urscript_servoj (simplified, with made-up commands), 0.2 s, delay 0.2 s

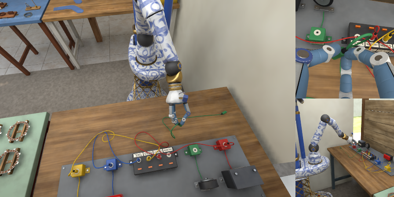R joints 13 20 33 123 51 -26 63, 619 113 179, 82 3 -57, -17 -94 -29, 5, tips 0 -16 146, 4 6 144, -6 7 146. Torso joints 479. Base. Camera 836 -33 764, -52 2 -85, 7 100 -2
servoj([0.2213, 0.3532, 0.5794, 2.1489, 0.8934, -0.4476, 1.0980])
rq_move(246)
set_thumb([0.000, -0.016, 0.146])
set_index([0.004, 0.006, 0.144])
set_middle([-0.006, 0.007, 0.146])
set_torso([0.479])
set_base([0.000, 0.000, 0.0000])

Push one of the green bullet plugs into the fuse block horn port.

servoj([0.2536, 0.5299, 0.4457, 1.9567, 0.5584, -0.4127, 0.8885])
rq_move(189)
set_thumb([0.000, 0.017, 0.124])
set_index([-0.026, -0.015, 0.111])
set_middle([0.028, -0.016, 0.109])
